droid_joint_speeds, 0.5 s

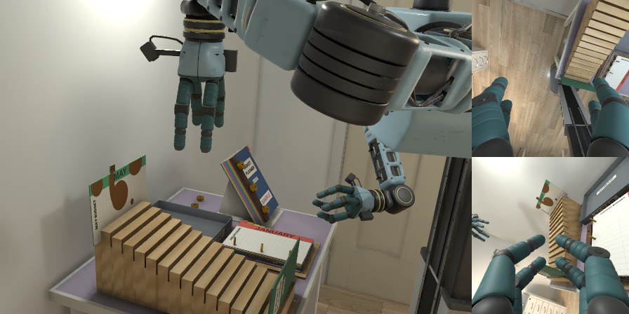R joints -6 57 -100 97 68 90 107, 171 -195 169, 92 38 0, 20 -46 -87, 13, tips 19 -14 131, 19 15 131, -19 14 131, -19 -14 131. L joints 98 58 -80 115 -79 103 -32, 415 218 461, 0 0 -100, 0 -100 0, 112, tips 19 66 131, 19 -66 131, -19 -66 131, -19 66 131. Torso joints 870. Base. Camera 301 895 663, 8 -94 -33, -99 -11 6

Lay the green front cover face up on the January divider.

[0.21, 0.29, -0.01, 0.27, -0.36, -0.40, -0.38, 0.88, 0.000, 0.000, 0.000, 0.000, 0.000, 0.000, 0.000, 0.000, 0.000, 0.000, 0.000, 0.000, 0.00, 0.00, 0.00, 0.00, 0.00, 0.00, 0.00, 0.00, 0.000, 0.000, 0.000, 0.000, 0.000, 0.000, 0.000, 0.000, 0.000, 0.000, 0.000, 0.000, 0.000, 0.000, 0.000, 0.000]
